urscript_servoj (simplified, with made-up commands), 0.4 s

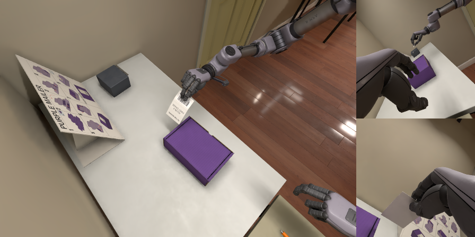R joints -3 28 105 102 -16 -71, 574 -281 189, 79 32 -53, 49 20 85, 0, tips 15 41 123, 21 53 125, 5 53 124, -12 43 56, -28 40 51. L joints -6 34 126 81 -69 -46, 402 192 181, 16 -39 -91, -33 84 -42, 55, tips 15 -12 124, 24 -82 126, 5 -82 125, -11 -40 66, -27 -37 60. Torso joints 556. Base. Camera 800 99 746, -24 -46 -85, -91 40 4
right: servoj([-0.0512, 0.4908, 1.8299, 1.7755, -0.2769, -1.2392])
right: rq_move(255)
right: set_thumb([0.015, 0.041, 0.123])
right: set_index([0.021, 0.053, 0.125])
right: set_middle([0.005, 0.053, 0.124])
right: set_ring([-0.012, 0.043, 0.056])
right: set_little([-0.028, 0.040, 0.051])
left: servoj([-0.1092, 0.5942, 2.2063, 1.4211, -1.2025, -0.8090])
left: rq_move(109)
left: set_thumb([0.015, -0.012, 0.124])
left: set_index([0.024, -0.082, 0.126])
left: set_middle([0.005, -0.082, 0.125])
left: set_ring([-0.011, -0.040, 0.066])
left: set_little([-0.027, -0.037, 0.060])
set_torso([0.556])
set_base([0.000, 0.000, 0.0000])

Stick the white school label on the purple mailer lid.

right: servoj([-0.0475, 0.1364, 1.9113, 1.2014, -0.3806, -0.9930])
right: rq_move(254)
right: set_thumb([0.016, 0.050, 0.120])
right: set_index([0.020, 0.046, 0.122])
right: set_middle([0.005, 0.048, 0.122])
left: servoj([-0.1097, 0.5955, 2.2058, 1.4229, -1.2010, -0.8098])
left: rq_move(108)
left: set_ring([-0.012, -0.040, 0.066])
set_base([0.000, 0.000, 0.0001])
